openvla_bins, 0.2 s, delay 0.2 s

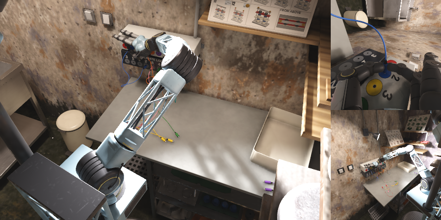R -215 -360 1593, -70 -3 72, -47 -73 -49, 4, tips 0 -16 157, 30 108 170, 0 12 160, -30 106 172. Base. Camera 1239, -2 -70 -72

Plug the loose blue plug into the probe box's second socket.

128 128 128 128 128 128 10 128 126 129 128 128 128 128 133 129 128 128 128 128 128 128
